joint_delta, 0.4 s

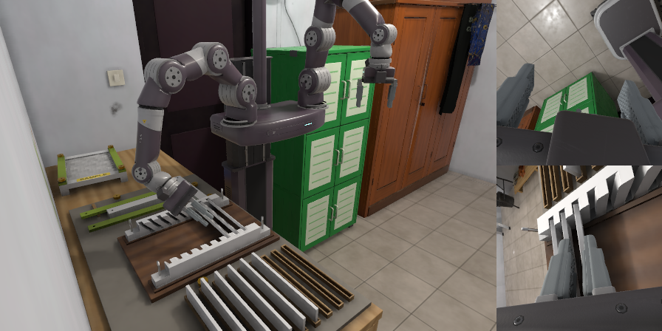R joints 81 44 45 77 -125 -61 -114, 261 -447 103, 65 48 -59, 0 -78 -63, 13. L joints 5 4 -7 133 0 49 -50, 326 208 354, 0 0 -100, -71 -70 0, 94. Torso joints 848. Base. Camera 948 -782 592, -75 53 -39, 58 81 -2

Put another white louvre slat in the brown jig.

R364378542560652593449511 L500499500500500500500500 B500500500
